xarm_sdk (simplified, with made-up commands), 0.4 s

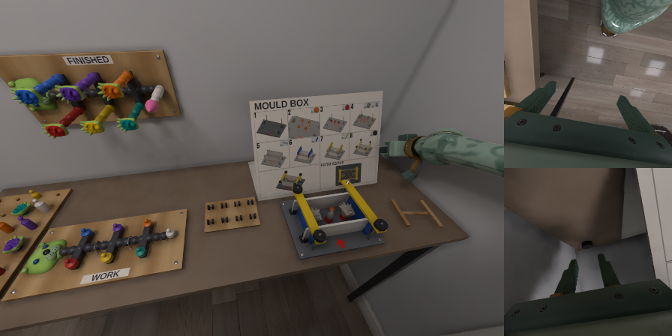R 591 -626 67, 74 -20 -64, 25 97 0, 35. L 251 436 35, 1 -1 -100, -99 13 -1, 110. Base. Head -14 43. Camera 187 -21 483, 71 -18 -68, -25 -97 0
right.set_servo_cartesian([591.0, -626.1, 67.1, -179.6, 50.0, 165.6])
right.set_gripper_position(273)
left.set_servo_cartesian([251.4, 436.1, 34.6, -179.2, -0.8, -97.7])
left.set_gripper_position(850)
base.move(0.0, 0.0, 0.0)
head.move(-14.3, 43.0)

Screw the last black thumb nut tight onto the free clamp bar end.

right.set_servo_cartesian([618.8, -634.2, 42.8, -179.6, 50.4, 165.1])
left.set_servo_cartesian([251.4, 436.2, 34.6, -179.2, -0.8, -97.7])
base.move(-0.1, 0.0, 0.0)
